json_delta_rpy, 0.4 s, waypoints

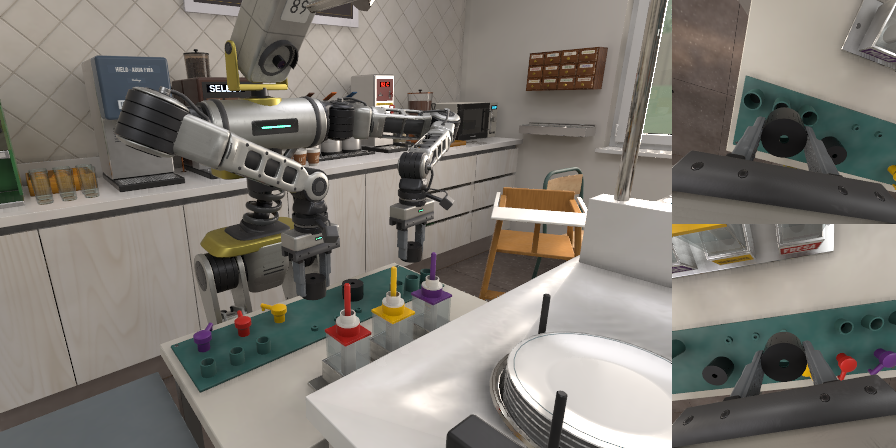R 326 -53 911, 0 0 -100, 10 -99 0, 51. L 316 239 911, 0 0 -100, 10 -100 0, 52. Base. Camera 977 -457 1279, -78 56 -30, 59 81 -2

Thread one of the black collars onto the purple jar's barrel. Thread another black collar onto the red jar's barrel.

{"right": {"position": {"x": 71.4, "y": -49.8, "z": 56.8}, "rotation": {"roll": -0.2, "pitch": 0.0, "yaw": 0.4}, "grip": 0.43}, "left": {"position": {"x": 78.1, "y": -29.3, "z": 57.1}, "rotation": {"roll": 0.0, "pitch": -0.1, "yaw": 5.1}, "grip": 0.43}, "base": {"forward": -0.1, "left": 0.0, "turn_left": 0.0}}
